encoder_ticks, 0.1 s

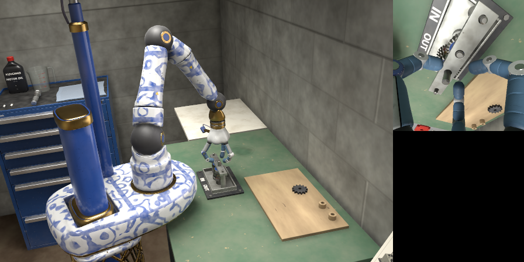R joints -50 27 -41 133 31 31 3, 380 69 105, -1 -4 -100, 95 -32 0, 38, tips 0 -32 133, 20 13 132, -22 13 131. Torso joints 590. Base. Camera -353 -1115 891, 43 80 -42, 86 -50 -7
1475,2358,1577,3556,2404,2402,2081,38,0,-32,133,20,13,132,-22,13,131,590,0,0,2048

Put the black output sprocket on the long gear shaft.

1411,2303,1507,3544,2324,2463,2148,46,0,-32,133,25,15,133,-26,16,132,590,0,0,2048
